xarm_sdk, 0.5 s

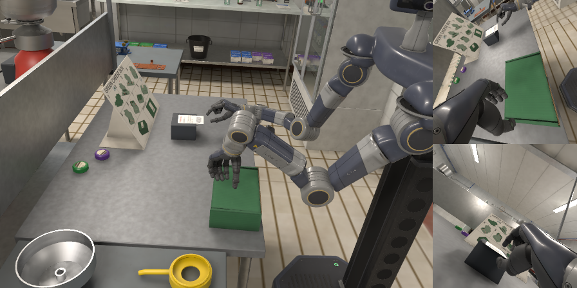R 562 -466 88, 85 15 -50, 49 8 87, 14, tips 15 27 124, 15 68 125, 6 44 74, -10 40 66, -22 39 59. L 519 98 167, -10 18 -98, -38 90 21, 47, tips 15 -16 124, 21 -78 125, 4 -78 125, -13 -79 121, -28 -80 109. Base. Camera 628 972 840, -6 -85 -53, -100 3 6
right.set_servo_cartesian([562.4, -465.6, 87.8, 120.0, -0.2, 99.9])
right.set_gripper_position(120)
right.move_thumb(14.9, 27.3, 124.3)
right.move_index(15.4, 68.1, 125.1)
right.move_middle(6.2, 43.6, 74.1)
right.move_ring(-9.8, 39.9, 66.3)
right.move_little(-21.6, 39.1, 59.3)
left.set_servo_cartesian([519.2, 98.0, 167.0, 168.0, -1.1, -156.6])
left.set_gripper_position(414)
left.move_thumb(15.0, -15.9, 124.4)
left.move_index(21.0, -77.5, 125.3)
left.move_middle(4.1, -77.7, 125.4)
left.move_ring(-12.5, -78.8, 121.3)
left.move_little(-27.7, -80.4, 109.0)
base.move(0.0, 0.0, 0.0)

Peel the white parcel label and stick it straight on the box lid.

right.set_servo_cartesian([599.8, -459.3, 78.4, 120.1, -0.2, 99.9])
right.set_gripper_position(36)
right.move_thumb(15.0, 34.7, 124.3)
right.move_index(15.5, 61.3, 125.1)
right.move_middle(6.1, 43.3, 74.0)
right.move_ring(-9.9, 39.9, 66.4)
right.move_little(-21.3, 39.1, 59.3)
left.set_servo_cartesian([519.5, 98.0, 166.8, 168.0, -1.2, -156.6])
left.move_thumb(15.1, -15.4, 124.5)
left.move_index(21.1, -77.7, 125.3)
left.move_middle(4.1, -77.1, 124.6)
left.move_ring(-12.6, -78.6, 121.3)
left.move_little(-27.7, -79.9, 109.0)
base.move(0.1, -0.2, 0.0)
